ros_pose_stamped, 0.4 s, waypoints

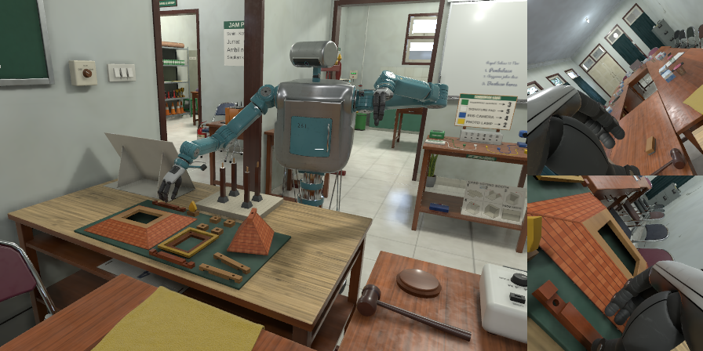R 616 -496 54, 7 -19 -98, 98 -17 10, 29, tips 15 25 124, 21 69 125, 4 69 125. L 547 296 427, 50 0 -86, -86 0 -50, 34, tips 15 -22 125, 21 -71 126, 4 -71 125. Base. Camera 1822 288 592, -91 -28 -30, -30 95 2
right_pose: {position: {x: 0.6161, y: -0.4955, z: 0.0537}, orientation: {x: 0.764, y: 0.637, z: -0.036, w: 0.096}}
right_gripper: {position: 0.0287}
right_thumb: {thumb_x: 0.0153, thumb_y: 0.0254, thumb_z: 0.1242}
right_index: {index_x: 0.0211, index_y: 0.0690, index_z: 0.1253}
right_middle: {middle_x: 0.0042, middle_y: 0.0691, middle_z: 0.1252}
left_pose: {position: {x: 0.5474, y: 0.2964, z: 0.4273}, orientation: {x: -0.681, y: 0.684, z: -0.185, w: 0.183}}
left_gripper: {position: 0.0337}
left_thumb: {thumb_x: 0.0153, thumb_y: -0.0224, thumb_z: 0.1245}
left_index: {index_x: 0.0209, index_y: -0.0712, index_z: 0.1255}
left_middle: {middle_x: 0.0037, middle_y: -0.0711, middle_z: 0.1253}
base: {forward: 0.0000, left: 0.0000, turn_left: 0.000}

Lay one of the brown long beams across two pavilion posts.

right_pose: {position: {x: 0.6170, y: -0.4960, z: 0.0417}, orientation: {x: 0.764, y: 0.637, z: -0.036, w: 0.096}}
right_gripper: {position: 0.0286}
right_thumb: {thumb_x: 0.0152, thumb_y: 0.0262, thumb_z: 0.1242}
right_index: {index_x: 0.0211, index_y: 0.0680, index_z: 0.1253}
right_middle: {middle_x: 0.0041, middle_y: 0.0681, middle_z: 0.1252}
left_pose: {position: {x: 0.5474, y: 0.2964, z: 0.4264}, orientation: {x: -0.681, y: 0.684, z: -0.185, w: 0.183}}
left_gripper: {position: 0.0340}
left_thumb: {thumb_x: 0.0156, thumb_y: -0.0221, thumb_z: 0.1245}
left_index: {index_x: 0.0209, index_y: -0.0713, index_z: 0.1255}
left_middle: {middle_x: 0.0037, middle_y: -0.0711, middle_z: 0.1252}
base: {forward: 0.0002, left: 0.0000, turn_left: 0.000}
